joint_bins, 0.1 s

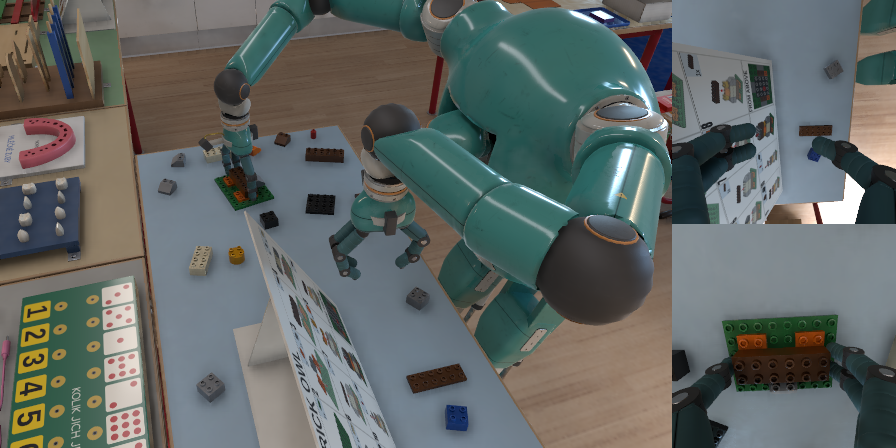R joints 76 77 -79 98 86 -67 118, 468 -351 27, -1 -1 -100, 20 -98 0, 95, tips 0 -59 145, 12 53 147, -12 53 146. L joints 102 71 -74 132 -81 84 -104, 352 161 202, 0 0 -100, -99 13 0, 56, tips 0 37 134, 12 -36 136, -12 -36 136. Torso joints 450. Base. Camera 618 707 804, -26 -71 -65, -95 32 3

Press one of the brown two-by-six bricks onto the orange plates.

128 129 128 129 128 127 128 217 128 126 128 128 131 128 128 131 128 128 128 128 128 128 128 128 114 128 128 128 128 128 128 128 128 128 128 128 128 128
